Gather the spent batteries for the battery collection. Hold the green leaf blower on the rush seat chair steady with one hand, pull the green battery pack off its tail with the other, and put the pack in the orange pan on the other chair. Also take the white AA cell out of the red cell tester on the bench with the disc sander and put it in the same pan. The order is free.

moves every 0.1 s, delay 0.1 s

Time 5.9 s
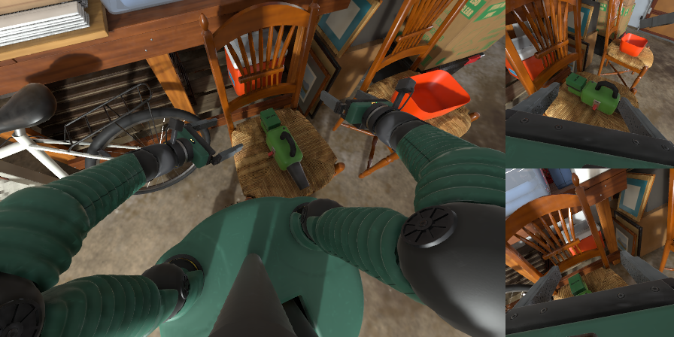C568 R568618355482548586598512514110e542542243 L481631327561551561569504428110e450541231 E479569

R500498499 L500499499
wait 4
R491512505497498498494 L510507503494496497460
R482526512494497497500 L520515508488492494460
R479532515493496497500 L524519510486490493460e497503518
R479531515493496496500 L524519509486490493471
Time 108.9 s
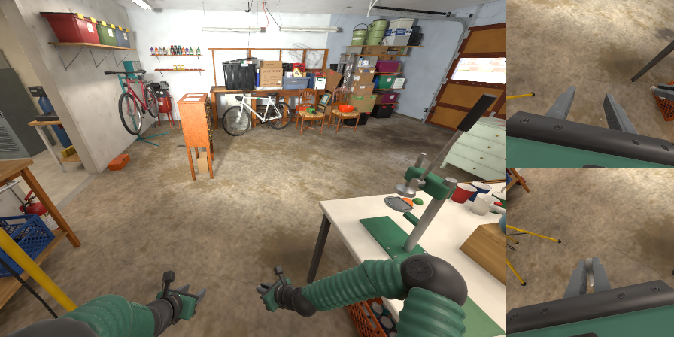C530 R508705353457574551576500565013e586595300 L449681339514575565598500479054e454561258 E490530

B503500497
B504500500
B508500500
B512500500
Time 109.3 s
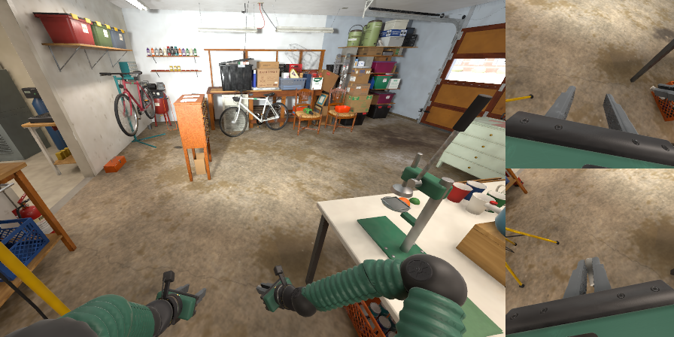C530 R508704354457574551576500565013e586595301 L449681340514574566598500479054e454562260 E490530

B517500500
B522500500
B527500500
B531500500
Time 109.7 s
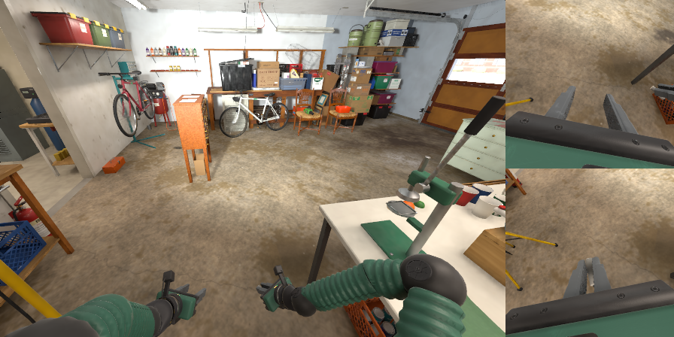C530 R508704354457574551576500565013e586595300 L449681340514574565598500479054e455562259 E490530

B535500500
B540500500
B544500499
B547500499
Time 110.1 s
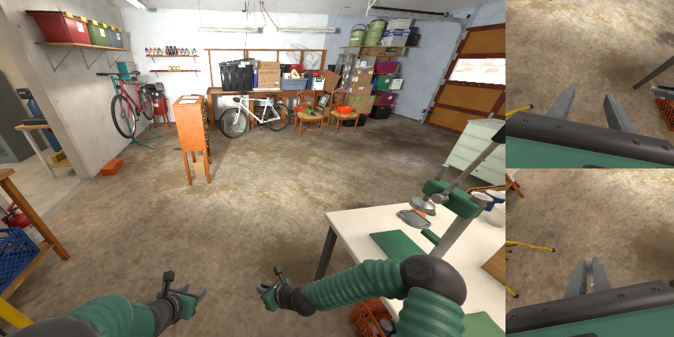C530 R508704354457574551576500565013e586595299 L449681340514574565598500479054e455562258 E490530

B550500499
B554500499
B557500500
B560500500
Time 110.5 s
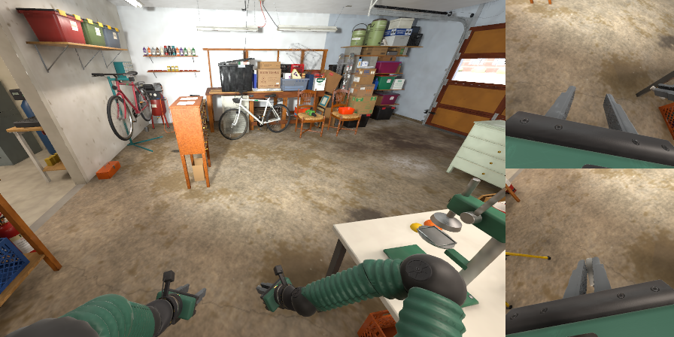C530 R508704354457574551576500565013e586595298 L449681340514574565598500479054e455562257 E490530

B563500499
B565500499
B566500499
B568500499
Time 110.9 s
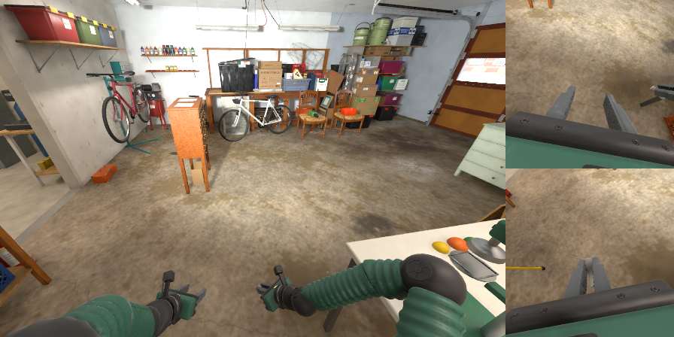C530 R508705354457574551576500565013e586595297 L449681340514574565598500479054e455562256 E490530

B570500499
B571500499
B572500500
B573500500
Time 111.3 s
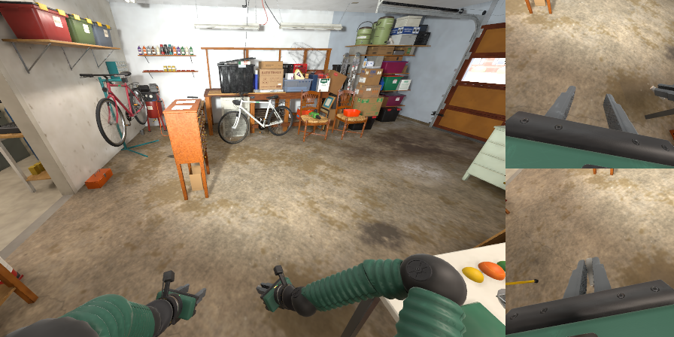C530 R508705354457574551576500565013e587595297 L449681340514574565598500479054e455561256 E490530

B573500499
B572500499
B572500499
B571500499
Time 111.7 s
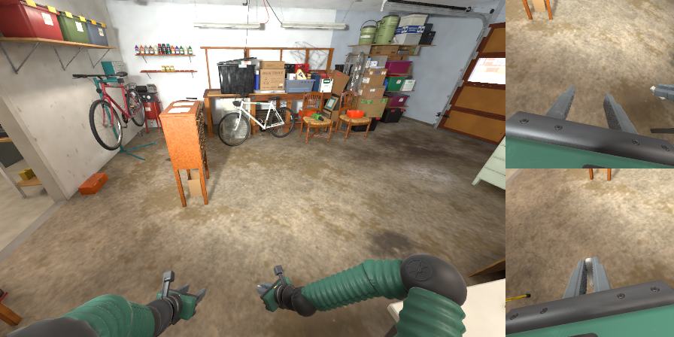C530 R508705354457574551576500565013e587595297 L449681340514574565598500479054e455561256 E490530

B570500499
B569500499
B568500499
B566500499
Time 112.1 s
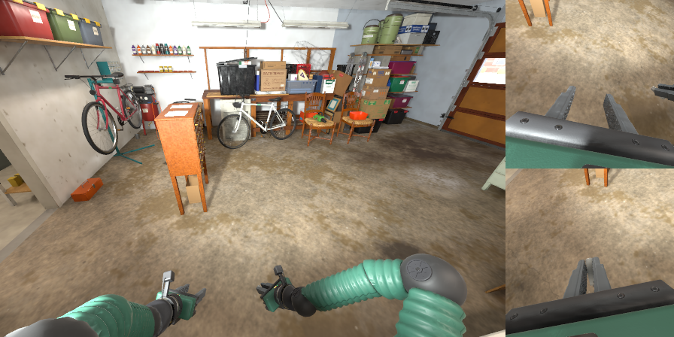C530 R508705354457574551576500565013e587595297 L449681340514574565598500479054e455561256 E490530

B563500499
B560500500
B558500500
B555500499
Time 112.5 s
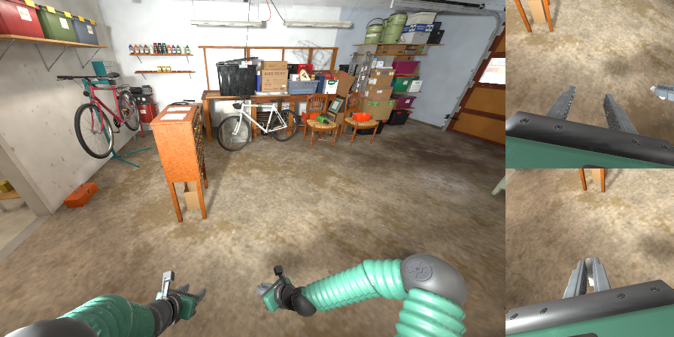C530 R508705353457574551576500565013e586595297 L449681339514574565598500479054e455561256 E490530

B552500499
B548500500
B544500500
B541500499
